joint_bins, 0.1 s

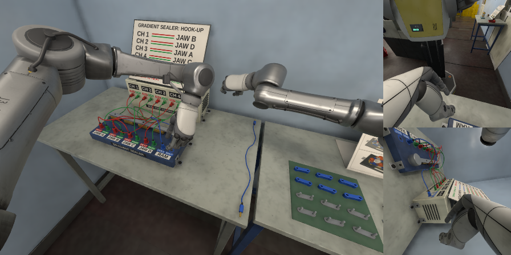R joints 69 59 -69 101 49 -32 -9, 799 -179 217, 68 -11 -72, 28 95 13, 15, tips 15 29 134, 17 72 136, 7 47 80, -11 43 71. L joints 101 32 -99 79 -55 101 82, 513 77 195, 13 50 -85, 96 15 24, 15, tips 15 -29 134, 17 -72 136, 7 -47 80, -11 -43 71. Torso joints 741. Base. Head 0 41. Camera 141 -2 587, 75 0 -66, 0 -100 0

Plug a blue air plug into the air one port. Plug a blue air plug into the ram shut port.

131 131 123 127 131 131 128 37 128 128 128 128 128 128 128 128 128 128 128 128 125 125 129 125 136 124 140 37 128 128 128 128 128 128 128 128 128 128 128 128 127 128 128 128 128 128
